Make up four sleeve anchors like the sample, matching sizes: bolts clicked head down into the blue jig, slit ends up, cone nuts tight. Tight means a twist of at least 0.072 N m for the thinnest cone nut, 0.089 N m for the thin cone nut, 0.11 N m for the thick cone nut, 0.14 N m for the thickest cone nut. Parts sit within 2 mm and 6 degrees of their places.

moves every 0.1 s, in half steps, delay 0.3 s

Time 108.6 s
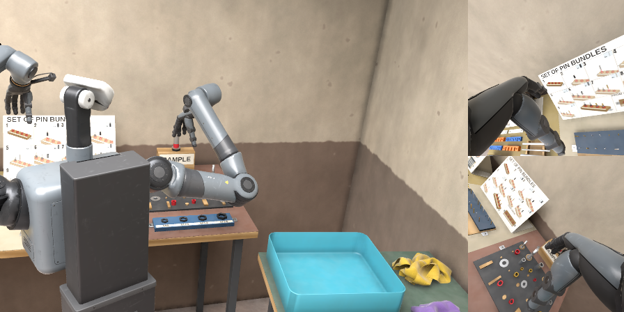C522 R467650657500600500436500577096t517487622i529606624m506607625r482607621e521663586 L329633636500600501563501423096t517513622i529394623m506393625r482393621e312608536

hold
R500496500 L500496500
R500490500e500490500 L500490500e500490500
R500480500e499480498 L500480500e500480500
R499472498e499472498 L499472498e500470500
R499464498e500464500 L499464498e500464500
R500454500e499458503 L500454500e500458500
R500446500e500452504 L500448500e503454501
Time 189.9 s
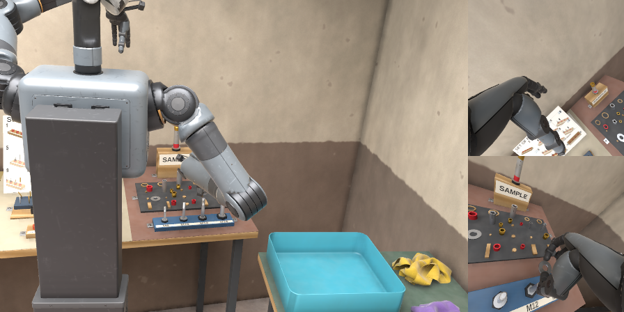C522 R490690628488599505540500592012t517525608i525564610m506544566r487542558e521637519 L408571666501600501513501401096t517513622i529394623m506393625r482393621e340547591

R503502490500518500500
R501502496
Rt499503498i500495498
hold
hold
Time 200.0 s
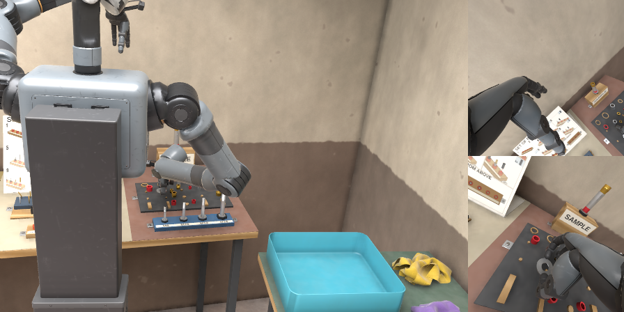C522 R451703654488599499485500599018t518522608i526569609m506545566r487541558e513642561 L408571666501600501513501401096t517513622i529394623m506393625r482393621e340547591

R597468462498490499500e576410464
R599472461500490500500
R600474459499488502500
R600476459499488502500
R600480462500490500500
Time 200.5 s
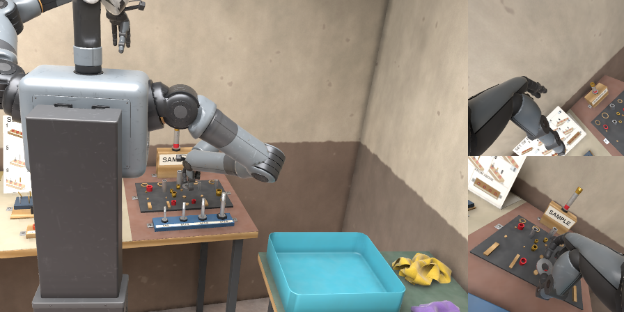C522 R476692644489599498475500597018t517522608i526569609m506545566r487541558e535623550 L408571666501600501513501401096t517513622i529394623m506393625r482393621e340547591

R592484466498490499500
R581488468498490499500
R563492475500490500500
R546496482500492500500
R524498491
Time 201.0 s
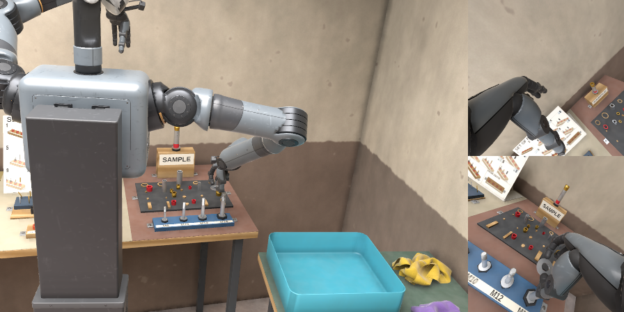C522 R503686633489599496465500594018t517522608i526569609m506545566r487541558e547593544 L408571666501600501513501401096t517513622i529394623m506393625r482393621e340547591

R508500496498498499500
hold
hold
hold
hold
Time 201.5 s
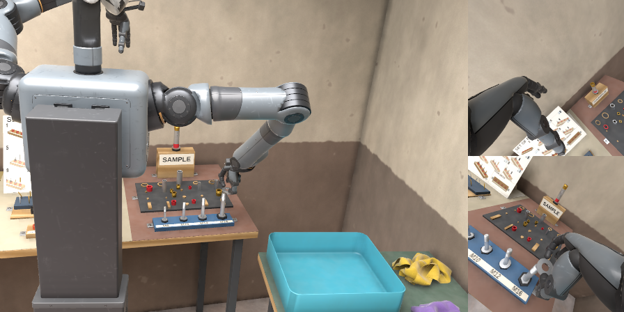C522 R511686630489599496461500592018t517522608i526569609m506545566r487541558e546578548 L408571666501600501513501401096t517513622i529394623m506393625r482393621e340547591

R488506496
R480510493501500498500
R489510492501502498500
R497508498
R500510500
R498514499
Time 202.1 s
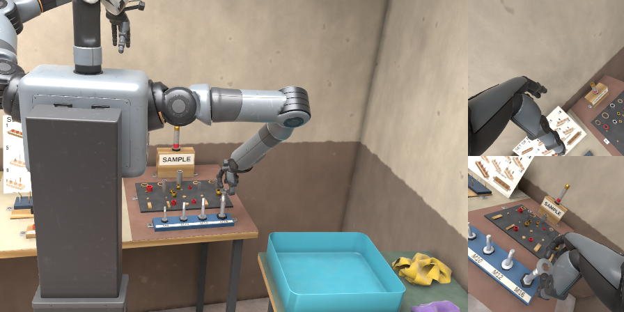C522 R509687629490599496460500592018t517522608i526569609m506545566r487541558e547582546 L408571666501600501513501401096t517513622i529394623m506393625r482393621e340547591

hold
hold
R500500500
hold
hold
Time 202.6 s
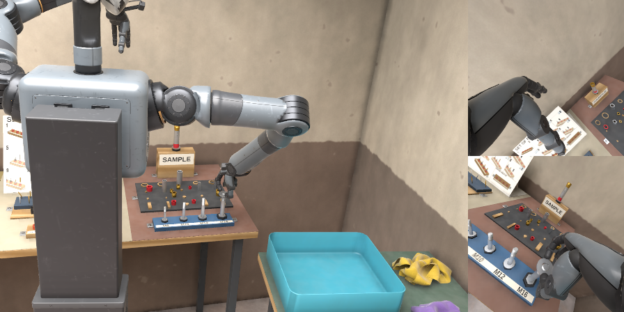C522 R508690629490599496461500592018t517522608i526569609m506545566r487541558e547586544 L408571666501600501513501401096t517513622i529394623m506393625r482393621e340547591

Re500510493
Re500520483
Re499528477
Re499534472
Re497540468
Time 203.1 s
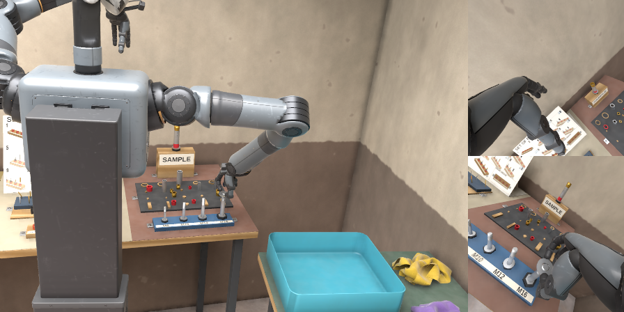C522 R508690629490599496461499592018t517522608i526569609m506545566r487541558e547587543 L408571666501600501513501401096t517513622i529394623m506393625r482393621e340547591

R502500501501500498500e493546465
R502508501499500504500e493538482
R504524501493500517500e496522512
R504534501489500524500e496520522
R503538502491500523500
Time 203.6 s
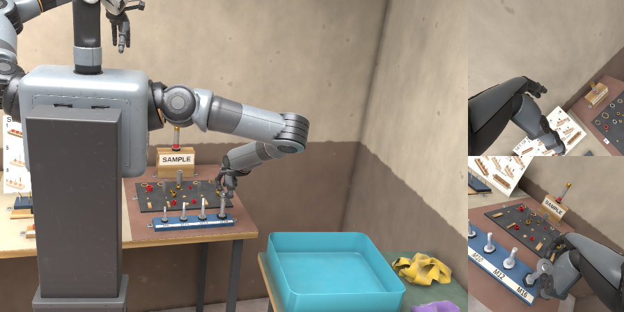C522 R508690629490599497461499592018t517522608i526569609m506545566r487541558e546596536 L408571666501600501513501401096t517513622i529394623m506393625r482393621e340547591

R503538502490500520500
R503538500490500520500
R501536498493500517500
R500536500
R500536500499500502500
